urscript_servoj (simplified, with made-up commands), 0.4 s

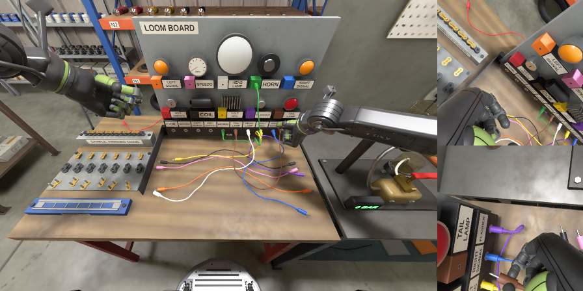R joints 99 57 -107 108 -113 58 -2, 568 -231 120, 65 57 -50, 0 -65 -76, 0, tips 18 35 106, 19 56 108, 6 45 63, -11 43 56, -22 42 51. L joints 100 70 -72 118 -80 72 -52, 454 185 318, 19 -89 -42, -54 -45 71, 10, tips 18 -29 106, 17 -65 108, 7 -44 74, -10 -40 66, -22 -39 59. Torso joints 424. Base. Head 0 47. Camera 102 0 532, 68 0 -73, 0 -100 0
right: servoj([1.7253, 0.9930, -1.8717, 1.8808, -1.9757, 1.0062, -0.0352])
right: rq_move(254)
right: set_thumb([0.018, 0.035, 0.106])
right: set_index([0.019, 0.056, 0.108])
right: set_middle([0.006, 0.045, 0.063])
right: set_ring([-0.011, 0.043, 0.056])
right: set_little([-0.022, 0.042, 0.051])
left: servoj([1.7431, 1.2246, -1.2558, 2.0575, -1.3907, 1.2575, -0.9107])
left: rq_move(228)
left: set_thumb([0.018, -0.029, 0.106])
left: set_index([0.017, -0.065, 0.108])
left: set_middle([0.007, -0.044, 0.074])
left: set_ring([-0.010, -0.040, 0.066])
left: set_little([-0.022, -0.039, 0.059])
set_torso([0.424])
set_base([0.000, 0.000, 0.0000])
set_head([-0.0003, 0.8215])

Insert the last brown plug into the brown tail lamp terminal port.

right: servoj([1.7010, 0.9329, -1.8533, 1.7521, -1.9313, 0.9642, -0.1123])
right: set_thumb([0.018, 0.041, 0.103])
right: set_index([0.020, 0.049, 0.104])
right: set_middle([0.006, 0.046, 0.063])
right: set_little([-0.022, 0.042, 0.050])
left: servoj([1.7437, 1.2256, -1.2553, 2.0592, -1.3903, 1.2577, -0.9100])
left: rq_move(227)
left: set_little([-0.021, -0.039, 0.060])
set_base([0.000, 0.000, 0.0004])
set_head([0.0019, 0.8215])
